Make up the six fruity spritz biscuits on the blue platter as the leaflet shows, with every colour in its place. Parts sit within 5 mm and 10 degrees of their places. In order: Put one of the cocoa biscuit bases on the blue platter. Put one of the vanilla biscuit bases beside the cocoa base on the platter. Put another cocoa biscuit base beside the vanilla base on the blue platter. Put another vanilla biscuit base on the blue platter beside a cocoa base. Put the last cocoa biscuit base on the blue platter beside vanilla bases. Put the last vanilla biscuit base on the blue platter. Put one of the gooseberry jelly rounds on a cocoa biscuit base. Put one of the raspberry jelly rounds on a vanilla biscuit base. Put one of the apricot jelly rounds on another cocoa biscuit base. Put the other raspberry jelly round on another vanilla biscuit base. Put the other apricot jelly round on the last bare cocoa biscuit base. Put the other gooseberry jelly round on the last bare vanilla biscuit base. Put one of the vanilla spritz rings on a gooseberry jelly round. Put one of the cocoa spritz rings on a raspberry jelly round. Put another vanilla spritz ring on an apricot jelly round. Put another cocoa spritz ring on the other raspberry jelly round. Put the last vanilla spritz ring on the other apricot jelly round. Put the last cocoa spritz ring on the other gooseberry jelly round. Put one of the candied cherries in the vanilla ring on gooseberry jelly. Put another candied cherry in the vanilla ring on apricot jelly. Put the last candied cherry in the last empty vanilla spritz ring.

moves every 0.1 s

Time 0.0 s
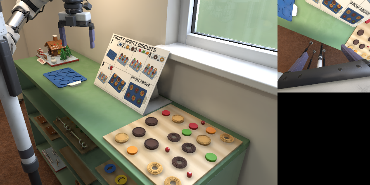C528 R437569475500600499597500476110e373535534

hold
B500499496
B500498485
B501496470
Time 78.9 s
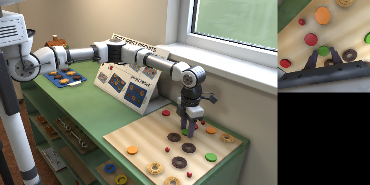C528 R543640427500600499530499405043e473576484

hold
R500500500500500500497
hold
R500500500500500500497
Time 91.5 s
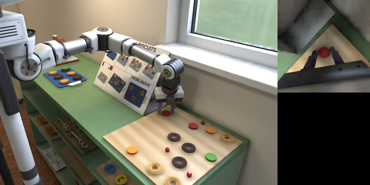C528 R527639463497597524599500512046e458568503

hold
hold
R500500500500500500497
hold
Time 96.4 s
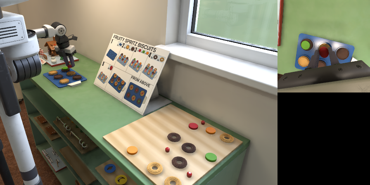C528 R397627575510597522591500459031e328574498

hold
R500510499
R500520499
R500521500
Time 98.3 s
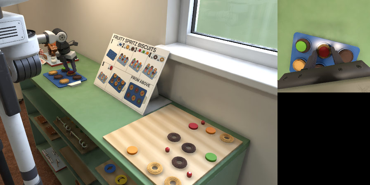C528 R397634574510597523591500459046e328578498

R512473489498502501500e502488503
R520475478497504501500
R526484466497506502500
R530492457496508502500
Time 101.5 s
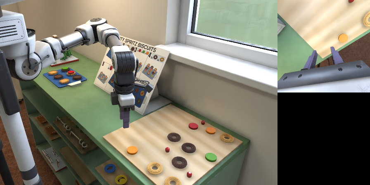C528 R484625420497600500524501403046e456559504

R517509454499507498500
R513510462499505498500
R508510474
R504506487
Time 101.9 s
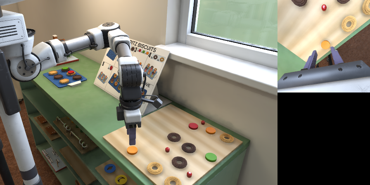C528 R490629403499600500516500401046e468561490

R501503496
R500501499
R500500500
hold
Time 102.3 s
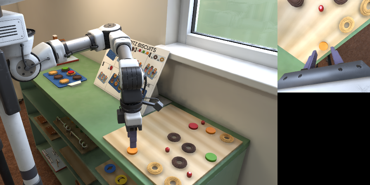C528 R490629402499600500517500401046e469562489

R500505501
R500516501
R500522501
R501519500
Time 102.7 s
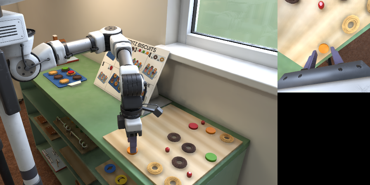C528 R490636403499600500517500401046e469565489

R500513500500500499500
R500509500
R500505500
hold
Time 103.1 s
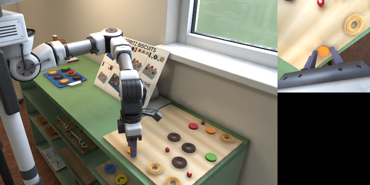C528 R490639403500600499517499401046e470567489

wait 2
R500500501501500500497
hold
R500500500500500500500
hold
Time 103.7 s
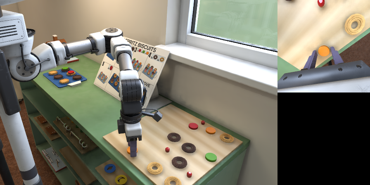C528 R490639403500600500517500401046e470566489

hold
R500500500500500500497
hold
R500500500500500500497
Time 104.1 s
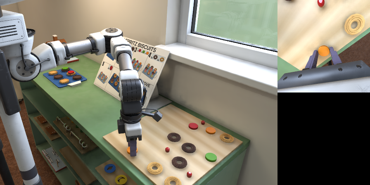C528 R490639403500600500517500401040e470566489

hold
R500500500500500500497
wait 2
R500496500500500500497
R500487501
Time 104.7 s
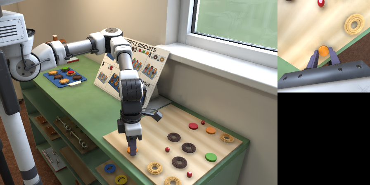C528 R490639403500600500517500401034e470566489

R498478506500499500500
R495471515500498501497
R490473528500496502500
R483482541500494502500
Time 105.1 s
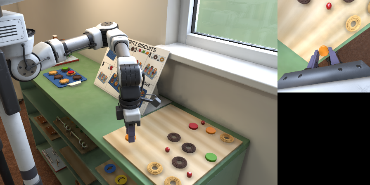C528 R488628409499600500520500402032e464560495

R478490548500493502500
R476494550500492502500
R475496550500492502497e447502539
R475498550500492502500
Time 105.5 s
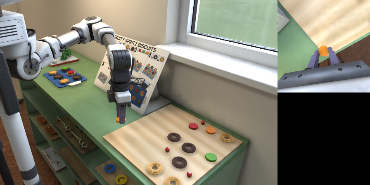C528 R478625430497600499531500405031e444559513

R475499550499492502500
R475499550499492502500
R474500549500492502500
R474500549501492501500
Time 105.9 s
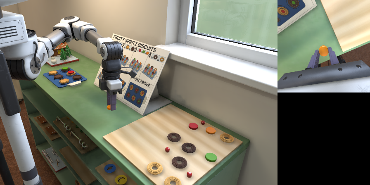C528 R468624452495600497542500409030e416560525

R474500550501492501500
R474500550500492501500
R474500549500492501500
R474500549500492500500
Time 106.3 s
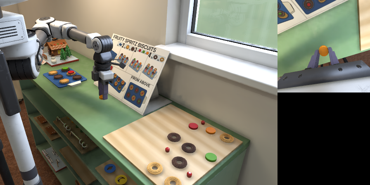C528 R457624473495600496552500415030e387562527

R473500549501492500500
R473500549501492500500
R473500549501492500500
R473500549501492500500
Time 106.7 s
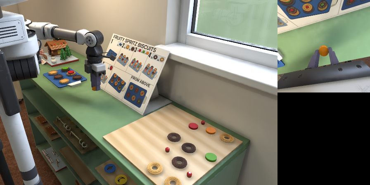C528 R446624495496600496562500422030e362563521

R473500549501492500500
R473500549501492500500
R472500548501492500500e472507483
R472500548501492500500e474507484
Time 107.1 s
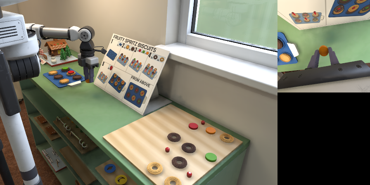C528 R434624516497600496571500430030e346565513

R472499548502492499500e480502485
R472499549502491499500
R472499548502491499500
R472499548502491499500
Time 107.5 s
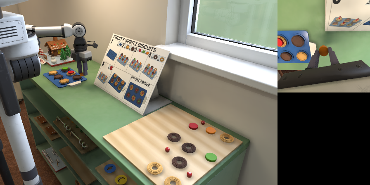C528 R422624537499600498580500439030e338566508

R472501547502492500500
R473505544502493500500
R478507535502495500500
R485508523501497500500
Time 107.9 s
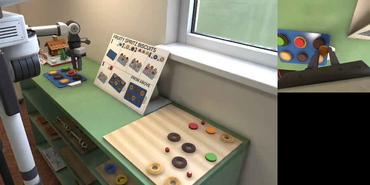C528 R411626555500600500585500448030e336568506

R492507512
hold
hold
hold
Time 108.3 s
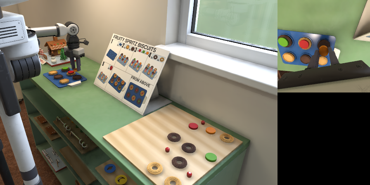C528 R409627558500600500586500449030e336569506

hold
R500510499
R500520499500500499500
R500521499
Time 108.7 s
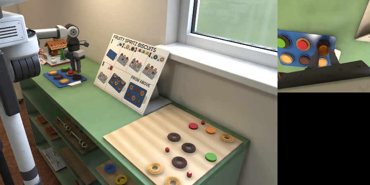C528 R409632558500600500586500449030e336571506

R500516499
R500511499
R499507500
hold
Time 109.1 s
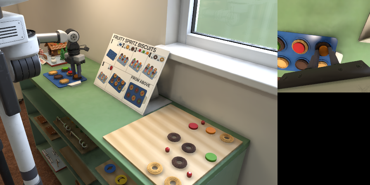C528 R409637558500600500586500449030e336573506

R500501500
hold
hold
R500500500500500500516
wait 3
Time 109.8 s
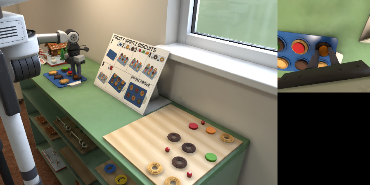C528 R409637558500600500586500449034e336573506

hold
hold
R500498500
R500490499
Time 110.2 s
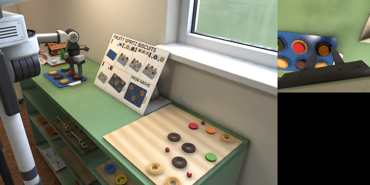C528 R409636558500600500586500449046e336573506

R501481496
R505475485500501500500
R511474473500502500500e495490495
R521479464501503500500
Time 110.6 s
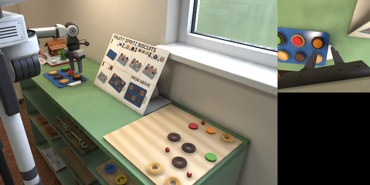C528 R412626550501600501585500447046e334569504

R530487458501503499500
R535494456501504499500
R537497457501505499500
R538497458501505499500
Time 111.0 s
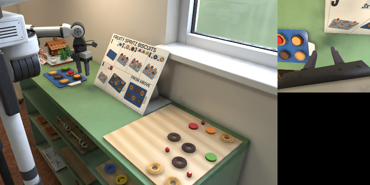C528 R427623531502600503581500442046e338566507

R539498458501504499500
R539499458501504499500
R540499459500505498500
R540498459500505498500
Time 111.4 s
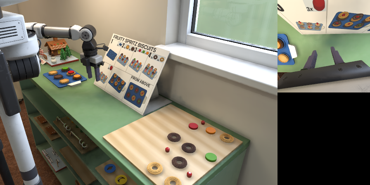C528 R444623513504600504577500437046e350564516

R539498459501505499500
R540499459501505499500
R540499459501505498500e552499519
R540499459501505498500
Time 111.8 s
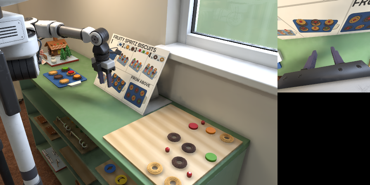C528 R460622495505600506573500431046e371562524

R541499460501506498500
R541499460501506498500
R541498460501505498500
R542498461501505498500
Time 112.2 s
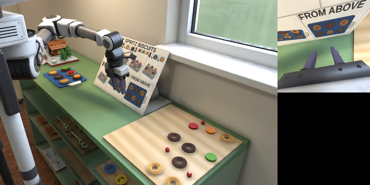C528 R478621477508599508567500426046e398560527

R543499462501506498500
R543499463501506498500
R544499464501506498500
R545499464501507498500
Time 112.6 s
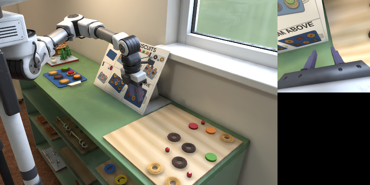C528 R497621461511599508560500420046e425558522

R545500465501507498500
R546501467501507497500e548503476
R548501469501508497500e546505473
R549502470502509497500e543507472
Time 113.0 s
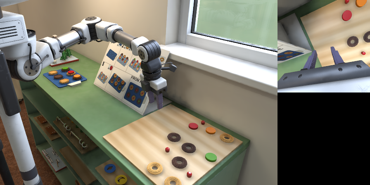C528 R517621447515599509551500414046e447559511

R550504473502509497500e539507471
R552507477501510496500
R553508481501510496500
R552511489501508497500
